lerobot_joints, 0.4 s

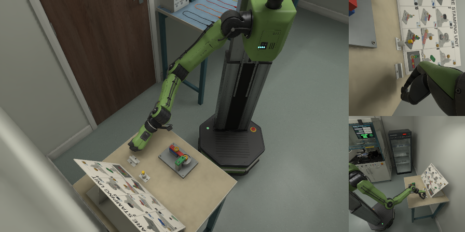R joints 11 45 79 -60 4, 493 -613 44, -17 -65 -74, 97 -26 0, 5, tips 15 31 124, 16 59 126, 7 44 67, -10 41 60. Torso joints 742. Camera 1101 -360 1075, -61 -5 -79, -5 100 -2
{"j1.pos": 11.0, "j2.pos": 45.3, "j3.pos": 78.7, "j4.pos": -59.9, "j5.pos": 3.9, "grip.pos": 5, "thumb_x.pos": 15.2, "thumb_y.pos": 31.3, "thumb_z.pos": 124.3, "index_x.pos": 16.2, "index_y.pos": 59.0, "index_z.pos": 125.7, "middle_x.pos": 6.6, "middle_y.pos": 44.1, "middle_z.pos": 67.4, "ring_x.pos": -10.0, "ring_y.pos": 40.9, "ring_z.pos": 59.9, "t1.pos": 742.3}

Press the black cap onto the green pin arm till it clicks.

{"j1.pos": 13.0, "j2.pos": 40.5, "j3.pos": 92.5, "j4.pos": -69.0, "j5.pos": -5.1, "grip.pos": 0, "thumb_x.pos": 15.2, "thumb_y.pos": 36.8, "thumb_z.pos": 122.3, "index_x.pos": 16.8, "index_y.pos": 54.1, "index_z.pos": 124.4, "middle_x.pos": 6.6, "middle_y.pos": 44.1, "middle_z.pos": 65.4, "ring_x.pos": -10.0, "ring_y.pos": 42.2, "ring_z.pos": 58.1, "t1.pos": 742.3}
